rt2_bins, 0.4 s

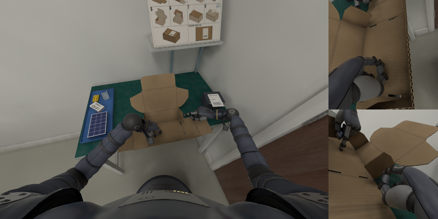R 516 -184 763, 8 54 -84, 34 77 53, 0, tips 33 78 94, 29 111 121, 5 40 64, -10 38 59, -22 37 55. L 387 77 776, -13 18 -98, -66 72 22, 0, tips 32 -78 94, 28 -109 122, 6 -40 64, -10 -38 58, -22 -37 55. Base. Head 0 52. Camera 122 0 1369, 62 0 -79, 0 -100 0

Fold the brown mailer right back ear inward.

0 155 144 115 140 130 106 255 128 128 128 128 128 128 128 128 128 128 128 128 128 128 128 128 128 128 128 128 128 255 128 128 128 128 127 128 128 128 128 128 128 128 128 128 128 128 128 128 128 128
